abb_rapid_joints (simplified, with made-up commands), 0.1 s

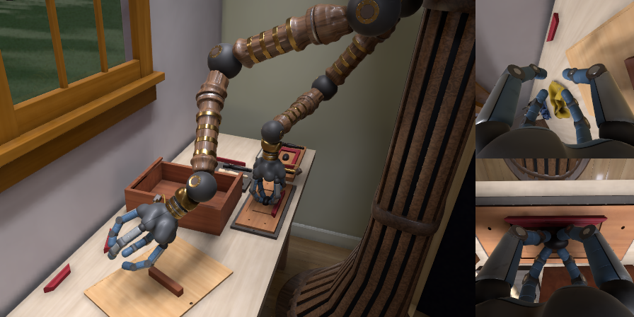R joints 20 34 -107 95 33 -85 31, 367 119 38, -1 0 -100, 57 82 -1, 29, tips 0 -24 176, 25 -5 176, -4 24 176, -23 2 177. L joints -1 69 133 99 9 -55 -68, 517 732 147, 52 59 -62, 19 -79 -59, 50, tips 0 35 179, 35 0 178, 0 -34 179, -34 0 179. Torso joints 569. Base. Camera -123 1291 867, 42 -78 -46, -87 -49 5
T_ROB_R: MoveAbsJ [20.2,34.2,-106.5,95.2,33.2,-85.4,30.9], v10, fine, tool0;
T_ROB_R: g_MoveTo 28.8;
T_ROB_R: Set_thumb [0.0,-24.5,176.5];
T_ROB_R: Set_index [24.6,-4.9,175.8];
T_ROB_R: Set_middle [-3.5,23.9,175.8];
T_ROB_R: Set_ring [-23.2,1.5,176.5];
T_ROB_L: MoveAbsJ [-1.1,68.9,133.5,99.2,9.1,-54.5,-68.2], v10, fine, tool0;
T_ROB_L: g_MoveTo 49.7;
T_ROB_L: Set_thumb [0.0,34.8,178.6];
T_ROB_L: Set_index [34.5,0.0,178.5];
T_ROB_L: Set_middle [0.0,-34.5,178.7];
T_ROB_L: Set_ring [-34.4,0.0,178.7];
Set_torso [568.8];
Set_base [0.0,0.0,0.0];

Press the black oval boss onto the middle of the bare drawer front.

T_ROB_R: MoveAbsJ [19.9,33.8,-106.8,93.4,32.9,-83.7,30.1], v80, fine, tool0;
T_ROB_R: g_MoveTo 13.8;
T_ROB_R: Set_thumb [0.0,2.8,160.0];
T_ROB_R: Set_index [-13.5,-0.1,149.3];
T_ROB_R: Set_middle [0.1,-13.5,149.5];
T_ROB_R: Set_ring [16.4,0.1,148.2];
T_ROB_L: MoveAbsJ [-1.1,69.1,133.4,99.3,8.8,-54.4,-68.2], v20, fine, tool0;
T_ROB_L: g_MoveTo 49.9;
T_ROB_L: Set_index [34.5,0.0,178.4];
T_ROB_L: Set_middle [0.0,-34.9,178.4];
T_ROB_L: Set_ring [-34.8,0.0,178.4];
Set_torso [567.0];
Set_base [0.1,0.1,0.0];
